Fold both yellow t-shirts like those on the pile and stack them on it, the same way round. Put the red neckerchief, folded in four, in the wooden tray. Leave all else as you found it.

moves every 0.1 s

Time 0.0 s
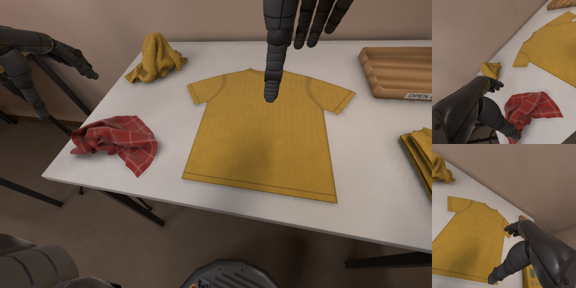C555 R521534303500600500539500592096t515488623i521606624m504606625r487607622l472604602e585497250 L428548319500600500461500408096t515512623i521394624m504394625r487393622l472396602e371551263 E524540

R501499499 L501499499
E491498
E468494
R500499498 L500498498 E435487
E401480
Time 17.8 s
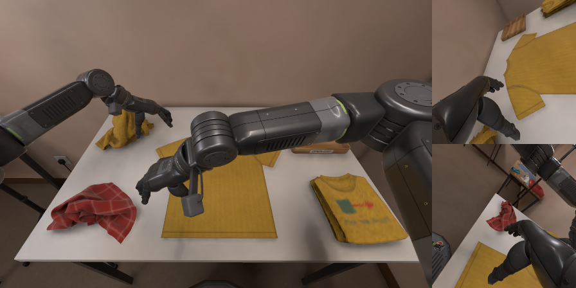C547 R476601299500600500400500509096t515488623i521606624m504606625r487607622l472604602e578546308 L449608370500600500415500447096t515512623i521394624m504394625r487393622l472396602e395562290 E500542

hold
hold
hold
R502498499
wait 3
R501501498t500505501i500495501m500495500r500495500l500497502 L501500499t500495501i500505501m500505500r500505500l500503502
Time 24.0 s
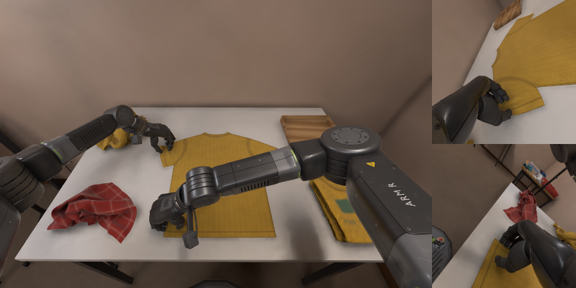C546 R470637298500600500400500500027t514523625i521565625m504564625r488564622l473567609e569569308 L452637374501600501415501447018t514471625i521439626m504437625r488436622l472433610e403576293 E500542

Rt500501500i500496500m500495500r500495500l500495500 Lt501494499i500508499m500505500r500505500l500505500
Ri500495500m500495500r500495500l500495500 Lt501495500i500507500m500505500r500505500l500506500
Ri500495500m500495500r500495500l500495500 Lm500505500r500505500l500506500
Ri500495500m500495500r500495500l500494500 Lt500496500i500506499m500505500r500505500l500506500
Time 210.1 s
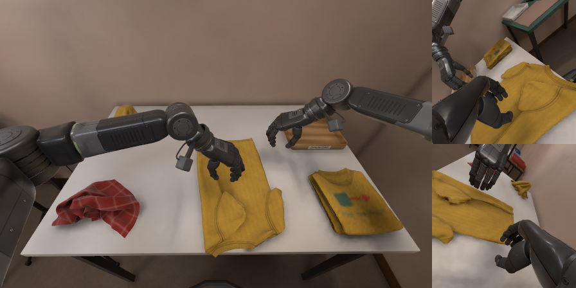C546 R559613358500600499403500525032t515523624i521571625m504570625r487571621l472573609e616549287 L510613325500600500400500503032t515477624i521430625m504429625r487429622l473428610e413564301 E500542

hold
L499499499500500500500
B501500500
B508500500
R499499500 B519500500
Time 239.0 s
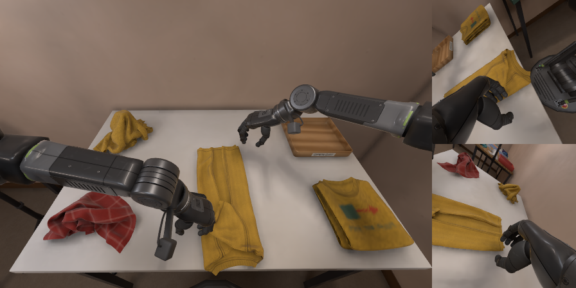C546 R534613361492600503406491533033t515523624i521571625m504570625r487571621l473573609e608549294 L488624291470595494407469482036t515479624i521428625m504428625r487428622l473425609e403557297 E500542

hold
hold
hold
R499499499500502500500t500496500i500504500m500504500r500504500l500504500 L498496505500498499500t500502500i500498500m500498500r500497500l500498500
R499499500499504500500 L496493511500496498500
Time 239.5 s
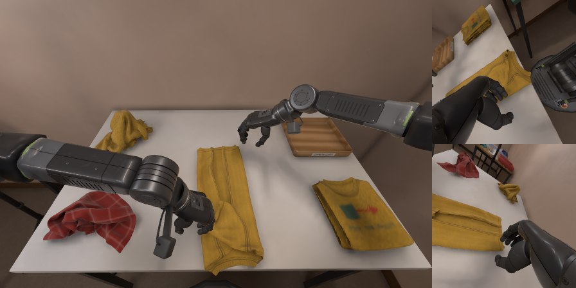C546 R534613361492600503406491533033t515523624i521571625m504570625r487571621l473573609e608549294 L488623291470595494407469482036t515479624i521428625m504428625r487428622l473425609e402556296 E500542

R499498501498507500500 L493489519500492497500i500498500m500498500r500498500
R498498501497509499500i500501500 L491486524499489497500
R497499501497510499500 L489484530499487496500
R497499502497512499500 L489483534499485495500
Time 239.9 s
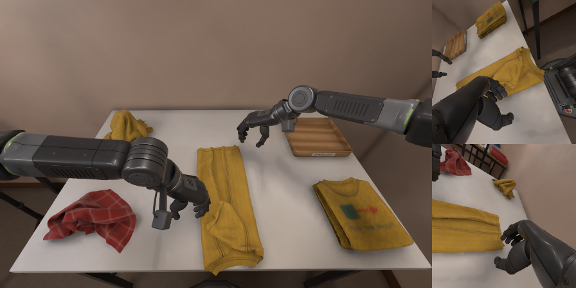C546 R534613361493600500410493543040t515520624i521574625m504574625r487574621l473577609e607547295 L485619299474596490408473471040t515480624i521426625m504426625r487425622l473424610e397554292 E500542

R497499502496513500500 L489484535499484495500e488493490
R497499502496513500500 L490485534499484495500e491493492
R497499502496512500500 L492488534500484495500
R497499502496512499500 L494491534500484495500
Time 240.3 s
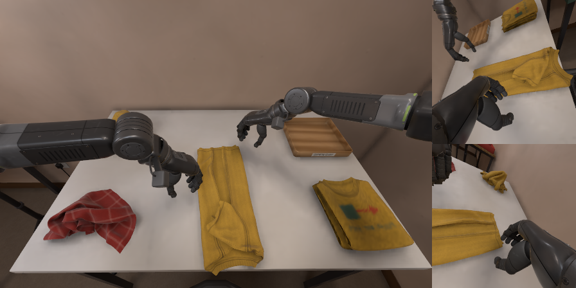C546 R533613362493600496420497560040t515519624i521574625m504574625r487575621l473577609e605542296 L481612315486598484416479450040t515480624i521426625m504426625r487425622l473424609e393552289 E500542

R497498502496512499500 L495494534499483495500
R498498502496512499500e489484504 L496496533499484496500
R498499502496511500500 L498498532500484497500
R497499502496510500500 L499499532500483497500
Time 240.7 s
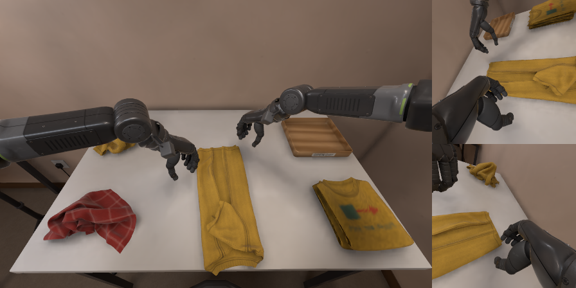C546 R532613363492599491431501572040t515519624i521574625m504574625r487575621l473577609e601537297 L480611329496598480429483432040t515480624i521426625m504426625r487425622l473424609e393553289 E500542

R497501502496509500500 L500500532500483497500
R497500503495509500500 L500501532500484497500e508501507
R497501502495509501500 L500501531500484497500e510500508
R497501502495510501500e495503504 L500502531499483496500e510501508
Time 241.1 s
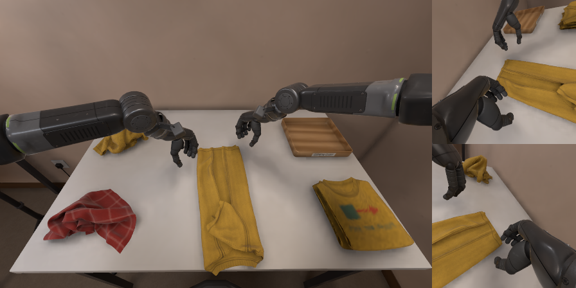C547 R530614364491599486440506580040t515519624i521574625m504574625r487575621l473577609e598535298 L480612341504598479444485419040t515480624i521426625m504426625r487425622l473424609e397554292 E500542

R497502501496510500500 L501504530499483496500
R497503501496509500500 L502506529500484497500
R497501502496508501500 L503505527500485498500
R498502501496507501500e495505504 L503506523500487498500
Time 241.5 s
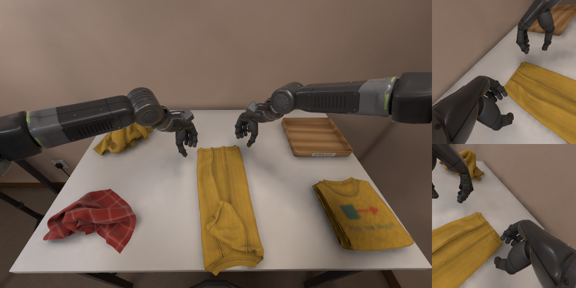C547 R529615365487597480452511587040t515519624i521574625m504574625r487575621l473577609e595535300 L481614354514597480465486407040t515480624i521426625m504426625r487425622l473424609e401555295 E500542

R498501500497506500500 L502506517500490498500
R498500500498504500500e498505502 L501504512500493499500
R499499500 L501501506
L501499501501499500500
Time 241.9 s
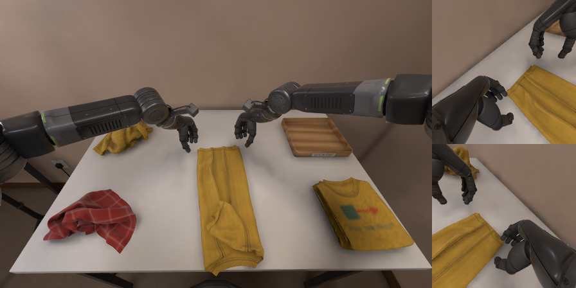C547 R528616366485596478457514589040t515519624i521574625m504574625r487575621l473577609e595537300 L482616360518596481475486404040t515480624i521426625m504426625r487425622l473424609e405557297 E500542

hold
hold
L500499499
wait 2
R501499499
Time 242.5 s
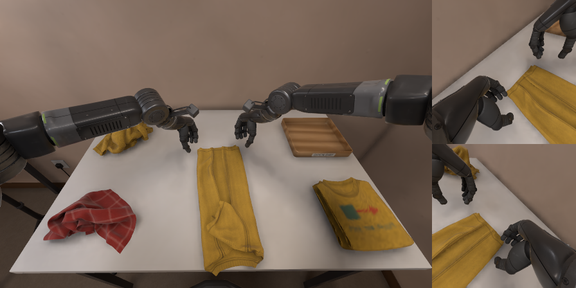C547 R528616366485596478457514589040t515519624i521574625m504574625r487575621l473577609e595537300 L482616360518597482475486404040t515480624i521426625m504426625r487425622l473424609e404557297 E500542

hold
hold
hold
B496500500
B484500500
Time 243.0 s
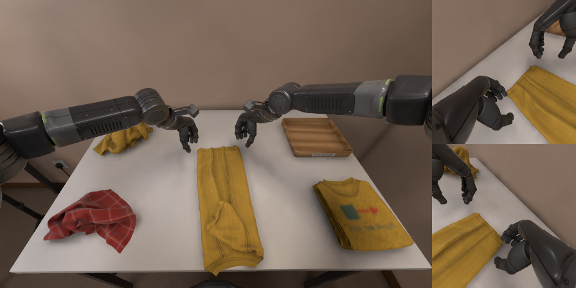C547 R528616366485596478457514589040t515519624i521574625m504574625r487575621l473577609e595537300 L482616360518597481475486404040t515480624i521426625m504426625r487425622l473424609e404557297 E500542

R500498497 B470500500
B462500500
B466500500
B480500500
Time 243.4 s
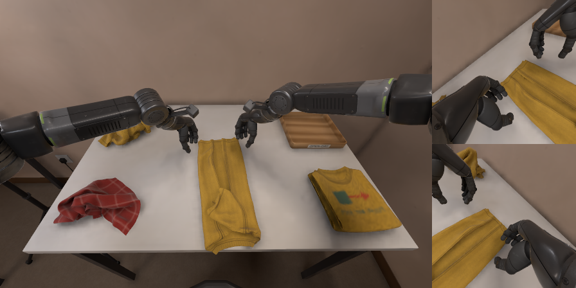C546 R528615365486597479457513589040t515519624i521574625m504574625r487575621l473577609e595536301 L482615360518597482475487404040t515480624i521426625m504426625r487425622l473424609e404557298 E500542

hold
hold
hold
hold
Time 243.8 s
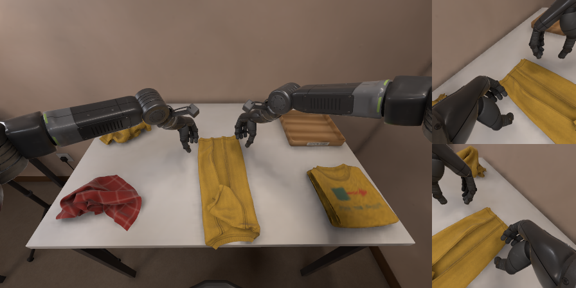C547 R528617365485596477457514589040t515519624i521574625m504574625r487575621l473577609e595537299 L482617360518596481475486404040t515480624i521426625m504426625r487425622l473424609e405557296 E500542

hold
hold
hold
hold
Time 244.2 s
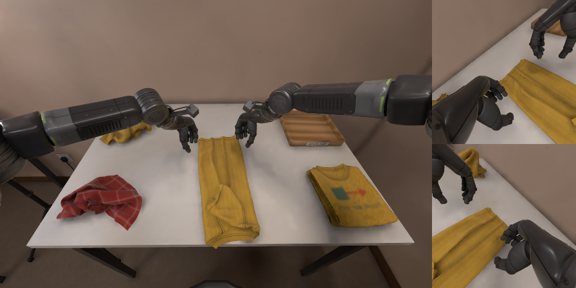C546 R528616366485596478457514589040t515519624i521574625m504574625r487575621l473577609e595537301 L482616361518597482475487404040t515480624i521426625m504426625r487425622l473424609e404557298 E500542

hold
hold
R500499502501501500500 L502499503501500500500
R499500507502502500500 L503500509502499500500
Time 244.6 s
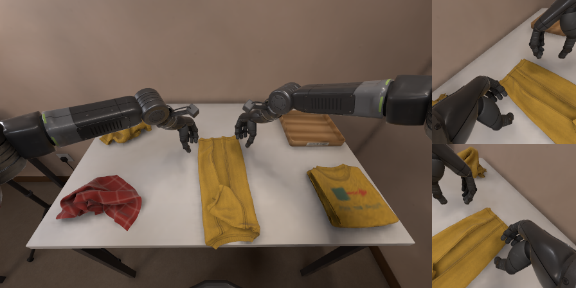C547 R528616366485597478457514589040t515519624i521574625m504574625r487575621l473577609e595537300 L482616361518597482475487404040t515480624i521426625m504426625r487425622l473424609e405557298 E500542

R497504514503502501500 L506504516503498500500
R496507519504503502500 L508507521505497499500
R495511522506504502500 L509510525506497499500
R494512523507505501500 L510512527506497499500
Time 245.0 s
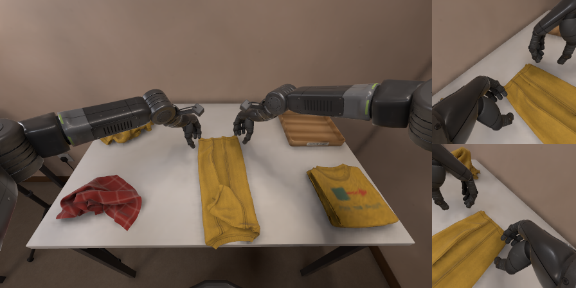C547 R527619374483597484461508592040t515519624i521574625m504574625r487575621l473577609e591541303 L485619369519597488478492403040t515480624i521426625m504426625r487425622l473424609e410560300 E500542

R493515523507505501500 L510514526506497499500
R492516522506504502500e480515509 L511517523506497499500
R492518519504503501500e480520509 L510517520505498500500
R493517516e482522507 L508517516
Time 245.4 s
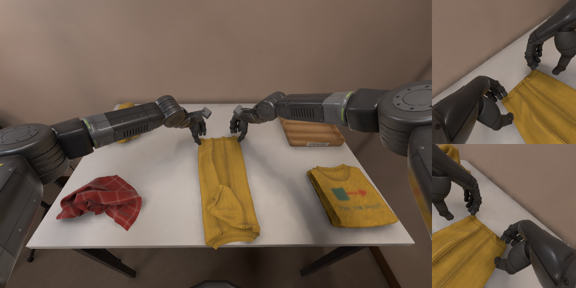C546 R524626383480598492466500594040t515519624i521574625m504574625r487575621l473577609e584547306 L489626380521598495482499402040t515480624i521426625m504426625r487425622l473424609e418565303 E500542

R494515511e486522505 L506514512
R495510507e489516503 L504511507
R497504503e493509502 L502505503
Re496504501 L501501500
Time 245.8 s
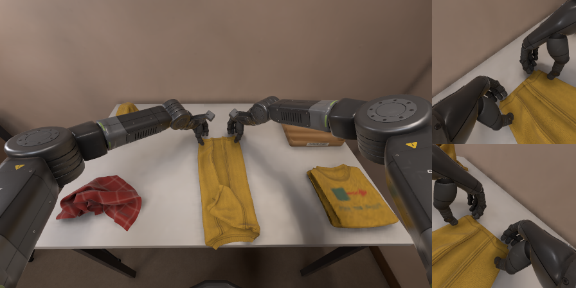C547 R521631387480598493466500594040t515519624i521574625m504574625r487575621l473577609e579553307 L491631384520598496482500402040t515480624i521426625m504426625r487425622l473424609e423568305 E500542

hold
hold
hold
R500503498 L500503498
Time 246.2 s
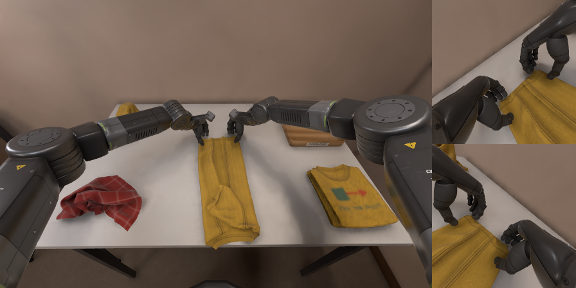C546 R521631387481598493467500594040t515519624i521574625m504574625r487575621l473577609e579553307 L491631384520598496482500402040t515480624i521426625m504426625r487425622l473424609e424568305 E500542

R500507498 L500506498
R500509497 L500509497
R499508498 L500508497
R499508497 L500508497
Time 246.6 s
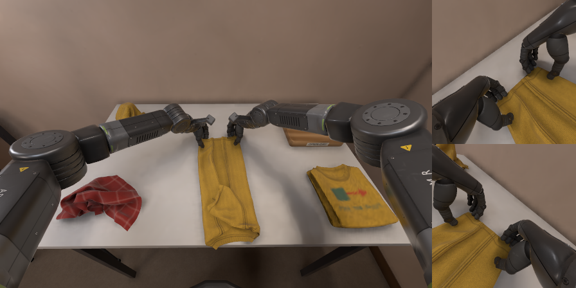C546 R521635387481598493467500594040t515519624i521574625m504574625r487575621l473577609e579555307 L491635383520598496482500402040t515480624i521426625m504426625r487425622l473424609e424570304 E500542

R499508497 L500508497
R500505497 L500505498
hold
hold
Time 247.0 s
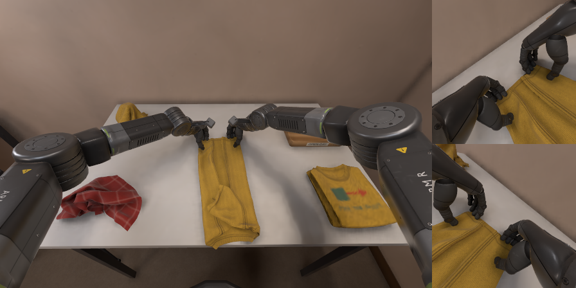C546 R521637386480598493467500594040t515519624i521574625m504574625r487575621l473577609e579557308 L491637383520598497482500402040t515480624i521426625m504426625r487425622l473424609e424571304 E500542

hold
Rt500505500i500495500m500495500r501495500l500496500 Lt500495500i500505500m500505500r500505500l500504500
hold
Ri500495500l500496500 Li500505500r500505500
Rt500504500i500495500m500496500r500496500l500495500 Lt500496500i500505500m500504500r500505500l500504500
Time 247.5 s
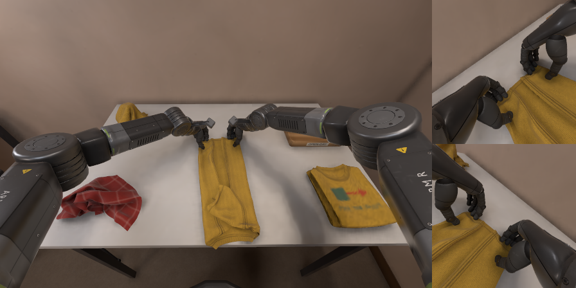C546 R521637386481598493467500594032t515523624i521570625m504570625r488570621l473573609e579557308 L491637383520598497482500402032t515477624i521430625m504430625r487429622l472427610e424571304 E500542

Ri500495500m500496500r500496500 Li500505500m500504500r500505500l500504500
Rt500504500i500495500m500496500r500496500l500495500 Lt500496500i500505500m500504500r500505500l500505500
Rt500504500i500494500m500496501r500496500l500495500 Lt500496500i500505500m500504500r500505500l500505500
Rt500504500i500494500m500496501r500496500l500495500 Lt500496500i500505500m500504501r500505500l500506500
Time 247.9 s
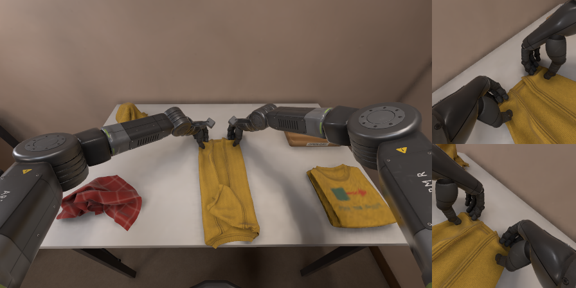C546 R521637386481598493467500594023t515527624i521564626m504565625r488565621l472567609e579557308 L491637383520598496482500402023t515473624i521436625m504435625r487436622l472433610e424571304 E500542

Rt500504500i500494500m500496500r500496500l500494500 Lt500496500i500505500m500504501r500505500l500506500
Rt499504500i500494500m500495500r500496500l500494500 Lt500495500i500505500m500504501r500505500l500506500
Rt499505500i500494500m500495500r500496500l500494500 Li500505500m500505500r500505500l500506500
Rt500505500i500494500r500496500l500494500 Lt499495500i500506500m500505500r500505500l500506500
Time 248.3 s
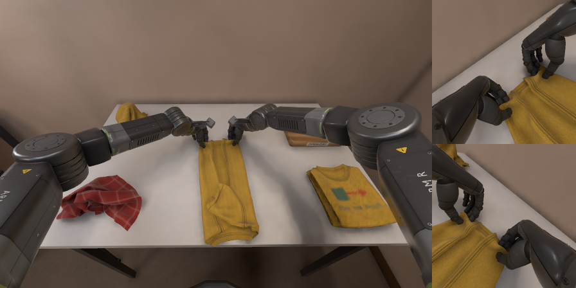C546 R521637386481598493467500594013t515531625i521557626m505559625r488560621l472560609e579557308 L491637383520598497482500402013t516469625i521442626m504440625r487442622l472440610e424571304 E500542

Rt500506500i500493499m499495500r500495500l500494500 Lt499495500i500506500m500505500r500506500l500506500
Rt500506500i500493499m499495500r500495500l500494500 Lt499494500i500506500m500505500r500506500l500506500
Rt500507499i500493498m500495500r500495500l500494500 Lt500493500i500507499m500505500r500506500l501506500
Rt500504499m500495500r500495500l500495500 Lt500493499i500507498m500505500r500506500l501505499
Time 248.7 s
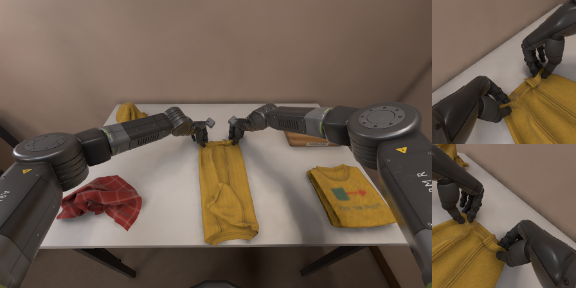C546 R521637386480598493467500594006t515533626i521552626m504555626r488555622l472552610e579557308 L491637383520598496482500402004t515465625i522447626m504445626r487449622l472448610e424571305 E500542

Rm500494500r500495500 Lt500491499m500506500
Ri500499500m500494500r500495500 Lt500496498m500506499
Rm500494499r500495500 Lt500493498i499503499m500502499
Rt501521493i499491496m501496497 Lt501477492i498512495m500506496
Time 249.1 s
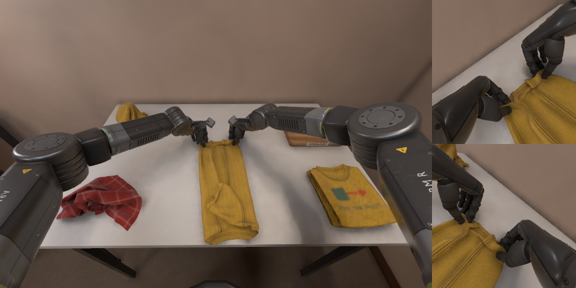C546 R521637387480598493467500594005t516532626i522552626m504551626r488550622l472549610e579557308 L491637383520598497482500402002t516466626i522449626m504448627r487453622l473451609e424571305 E500542

Rt503536485i498481492m501492495 Lt503462483i497519491m501509494
Rt505546476i497476488m501489493 Lt506454474i496525487m501513493
hold
Rt505544476 L499501499
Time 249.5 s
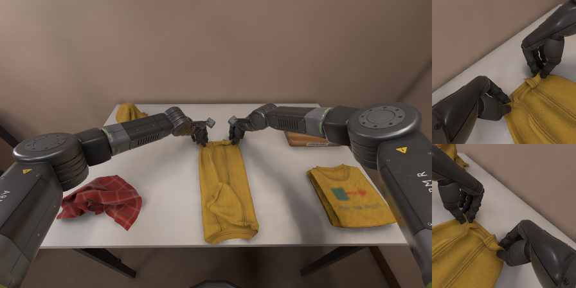C546 R521637386480598493466500594000t516535625i521551626m502550625r488547622l472549610e579557308 L491637383520598496482500402000t516463625i522448626m503448626r487453622l473451609e424571305 E500542

Ri498475487m504488494
hold
hold
Rt505544475
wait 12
R502500502 L501500503500500500500
R504499505501501500500 L503499507501501500500
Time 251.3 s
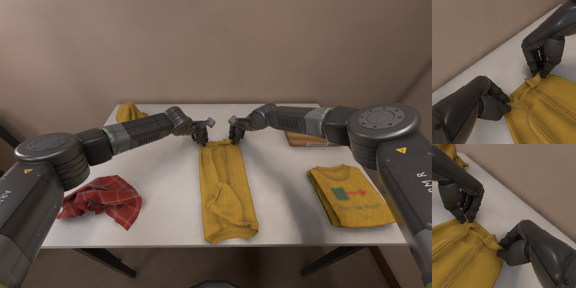C546 R522637387480598493467500594000t516536625i521551626m502550625r488547622l472549610e579557308 L492637384520598497481500402000t516463625i522448626m503448626r487453622l473451609e425571305 E500542

R507497508502502501500 L505497511502502500500e512498504
R509494510503502501500 L507494514502502499500
R511491510503503501500 L508491514503502499500
R510488507503503501500 L509489511503503499500
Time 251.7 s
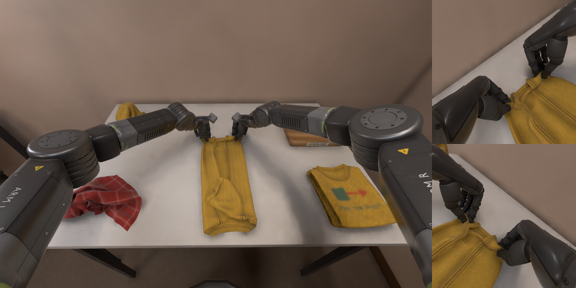C547 R525635391479598497470496595000t516536625i521551626m502550626r488547622l472549610e579557307 L494635389521598499479503402000t516462625i522448626m503448626r487453622l473451609e430570306 E500542

R508485503 L507486506
R505484499501501500500 L505483501502501500500t505457475
R504482495e505483499 L504482496
R504480493 L503480494i496527486
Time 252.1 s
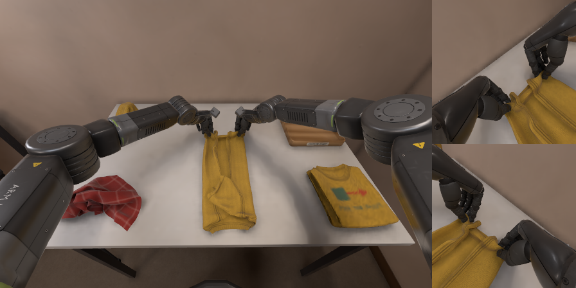C547 R527628391479598499471495596000t516536625i521551626m502550626r488547622l472549610e582552307 L497628390521598501477506403000t516461625i522447626m503448626r487453622l473451609e430568306 E500542

R503479491 L502481492
R502481489 L502480491
R501485490e510491495 L501485490
R500489492e509498496 L500489492
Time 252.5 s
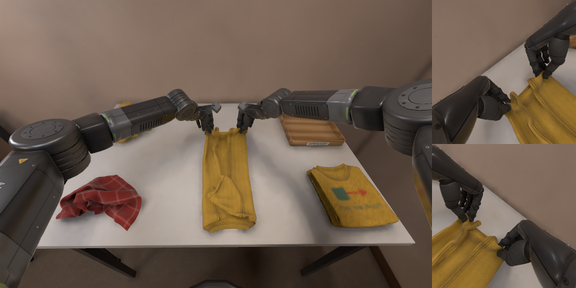C547 R528622387479598499471495596000t516536625i521551626m502550626r488547622l472549610e586545305 L497622387521598501477506403000t516461625i522447626m503448626r487453622l473451609e427564306 E500542

R499493495500500500500 L500494495
L500497497
hold
R500499498
R500499498
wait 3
